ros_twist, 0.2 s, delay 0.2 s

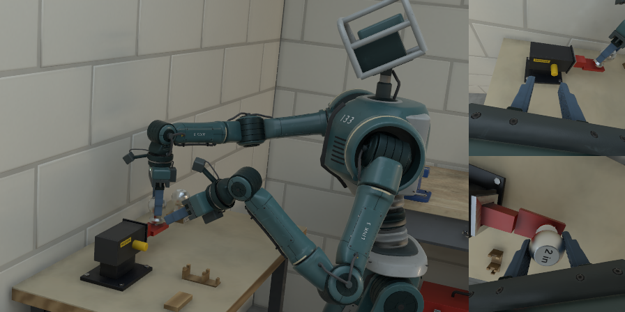R 589 -28 125, -1 1 -100, 22 -98 -2, 50. L 515 242 200, 71 -41 -57, -50 -87 1, 40. Base. Camera 398 1773 733, 0 -97 -24, -100 -2 9

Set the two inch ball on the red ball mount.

right_twist: {linear: {x: -0.001, y: -0.002, z: -0.002}, angular: {x: 0.00, y: 0.00, z: -2.10}}
right_gripper: {position: 0.039}
left_twist: {linear: {x: 0.000, y: 0.000, z: 0.000}, angular: {x: 0.00, y: 0.00, z: 0.00}}
left_gripper: {position: 0.040}
cmd_vel: {linear: {x: 0.000, y: 0.000}, angular: {z: 0.00}}
